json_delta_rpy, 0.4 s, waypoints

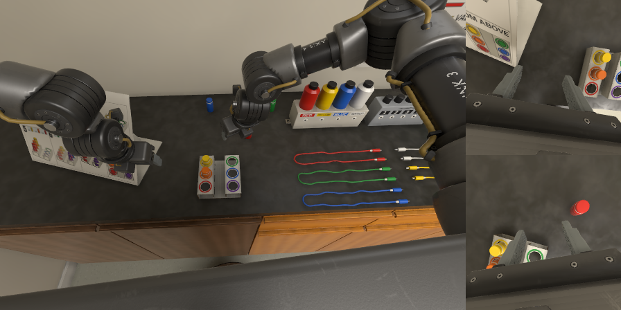R 567 -67 106, 38 15 -91, 37 -93 0, 62. L 457 201 147, 34 -6 -94, -15 -99 0, 70. Base. Head -7 56. Camera 120 -9 641, 55 -7 -83, -12 -99 0

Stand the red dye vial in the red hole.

{"right": {"position": {"x": 56.8, "y": -57.9, "z": -10.0}, "rotation": {"roll": 0.5, "pitch": -0.7, "yaw": -6.3}}, "left": {"position": {"x": 0.1, "y": 0.1, "z": -0.4}}}
